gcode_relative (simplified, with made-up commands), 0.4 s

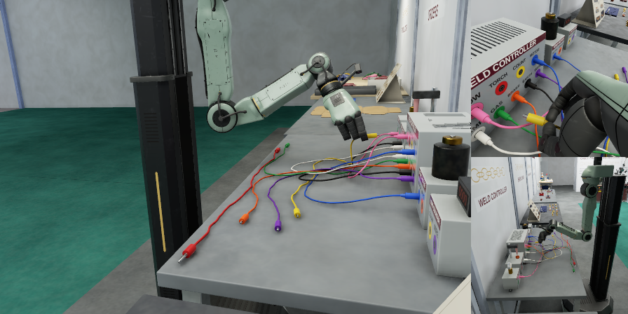R 512 -46 104, 43 16 -89, 9 -99 -13, 0, tips 23 44 129, 25 63 131, 8 54 76, -13 51 68. Base. Camera 410 -1217 364, -23 94 -25, 97 23 -5

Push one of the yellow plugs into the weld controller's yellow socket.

G91 G1 X39.5 Y-70.9 Z-4.0 A0.5 B0.8 C-12.2 S0.0
